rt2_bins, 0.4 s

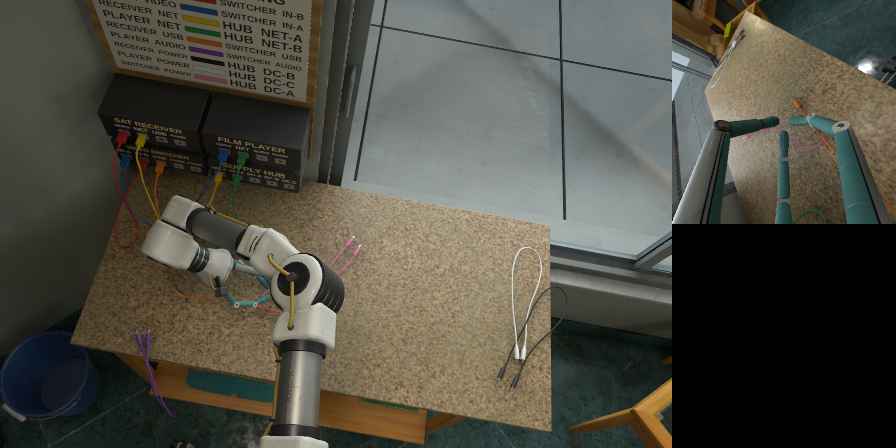R 533 -101 157, 3 -69 -73, -10 72 -68, 17, tips 0 -15 199, 13 8 199, -13 7 199. Base. Camera 99 -202 1419, 45 -3 -89, 11 -99 8

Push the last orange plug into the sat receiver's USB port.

0 125 109 82 122 120 86 231 128 128 128 128 128 128 128 128 128 128 128 128
